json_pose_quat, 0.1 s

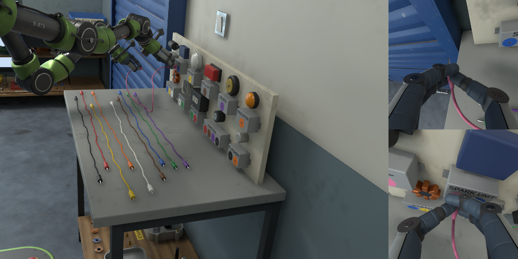R 729 336 177, 77 -3 -64, 20 -93 29, 0, tips 0 -4 141, 12 -3 142, -12 12 147. L 632 511 115, 74 36 -57, 13 -91 -40, 0, tips 0 3 141, 12 -1 144, -12 -13 147. Base. Camera 229 -1190 580, 35 85 -39, 93 -35 9
{"right": {"position": [0.729, 0.336, 0.177], "rotation": [0.091, 0.891, 0.156, 0.417], "gripper": 0.000, "thumb": [0.000, -0.004, 0.141], "index": [0.012, -0.003, 0.142], "middle": [-0.012, 0.012, 0.147]}, "left": {"position": [0.632, 0.511, 0.115], "rotation": [0.215, -0.885, 0.025, -0.411], "gripper": 0.000, "thumb": [0.000, 0.003, 0.141], "index": [0.012, -0.001, 0.144], "middle": [-0.012, -0.013, 0.147]}, "base": [0.000, 0.000, 0.000]}

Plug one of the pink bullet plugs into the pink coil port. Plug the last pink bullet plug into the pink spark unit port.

{"right": {"position": [0.727, 0.336, 0.177], "rotation": [0.093, 0.889, 0.155, 0.420], "thumb": [0.000, 0.023, 0.123], "index": [0.012, -0.020, 0.131], "middle": [-0.012, -0.021, 0.129]}, "left": {"position": [0.633, 0.511, 0.114], "rotation": [0.215, -0.886, 0.025, -0.411], "thumb": [0.000, -0.007, 0.136], "index": [0.012, 0.006, 0.140], "middle": [-0.012, 0.004, 0.140]}}
